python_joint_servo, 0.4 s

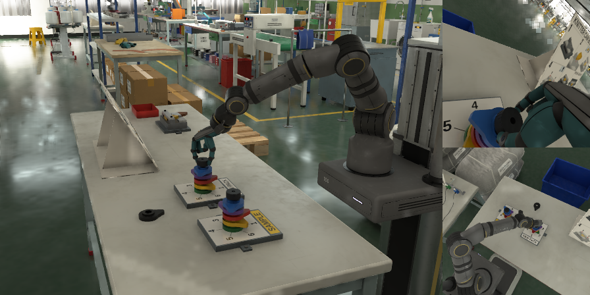R joints -33 37 -55 100 13 28 36, 542 -141 112, 0 3 -100, 61 -80 -2, 17, tips 14 19 104, 14 60 105, 6 37 53. Torso joints 511. Base. Camera 941 1053 585, -34 -88 -32, -93 36 0
arm.servo_j([-0.580, 0.653, -0.957, 1.749, 0.223, 0.497, 0.620])
arm.gripper.move(0.017)
arm.move_thumb(0.014, 0.019, 0.104)
arm.move_index(0.014, 0.060, 0.105)
arm.move_middle(0.006, 0.037, 0.053)
torso.move(0.511)
base.move(0.000, 0.000, 0.000)

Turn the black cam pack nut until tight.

arm.servo_j([-0.504, 1.132, -1.166, 1.152, 0.352, 1.367, 1.559])
arm.gripper.move(0.002)
arm.move_thumb(0.016, 0.033, 0.100)
arm.move_index(0.015, 0.044, 0.101)
arm.move_middle(0.006, 0.037, 0.054)
